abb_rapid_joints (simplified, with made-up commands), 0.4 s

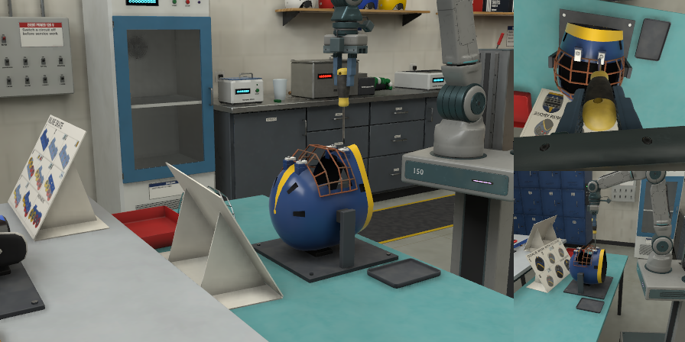R joints 11 6 -8 102 0 71 162, 461 -133 1224, 0 -1 -100, 1 100 -1, 31. Torso joints 596. Base. Camera 1719 821 1331, -68 -70 -22, -71 70 -1
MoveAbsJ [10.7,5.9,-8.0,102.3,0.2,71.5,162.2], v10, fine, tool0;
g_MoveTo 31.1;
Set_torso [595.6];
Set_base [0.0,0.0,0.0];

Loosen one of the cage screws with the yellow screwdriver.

MoveAbsJ [10.3,6.0,-7.8,103.3,0.2,70.4,162.7], v20, fine, tool0;
g_MoveTo 21.4;
